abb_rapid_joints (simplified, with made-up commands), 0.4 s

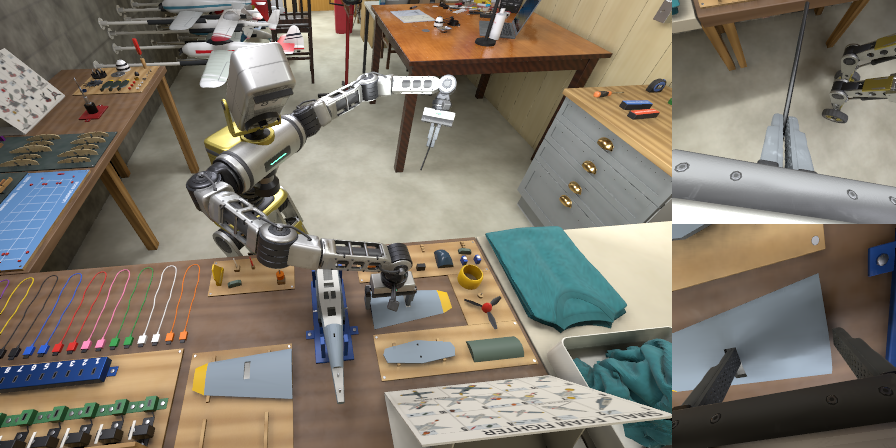R joints 95 14 -111 57 105 -76 91, 573 -115 16, 0 0 -100, -78 -62 0, 107. L joints 118 74 -112 61 127 -99 -89, 433 482 176, 10 -53 -84, -98 -18 0, 5. Torso joints 375. Base. Camera 706 -600 851, -37 58 -72, 84 54 0
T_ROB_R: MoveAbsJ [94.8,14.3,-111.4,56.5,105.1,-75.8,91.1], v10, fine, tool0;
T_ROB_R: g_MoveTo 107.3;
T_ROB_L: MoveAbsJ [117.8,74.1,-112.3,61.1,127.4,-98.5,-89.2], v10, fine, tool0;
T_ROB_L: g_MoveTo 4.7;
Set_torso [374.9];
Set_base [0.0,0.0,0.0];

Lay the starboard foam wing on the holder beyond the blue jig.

T_ROB_R: MoveAbsJ [98.6,15.8,-109.3,58.4,105.9,-80.1,91.5], v150, fine, tool0;
T_ROB_L: g_MoveTo 0.2;
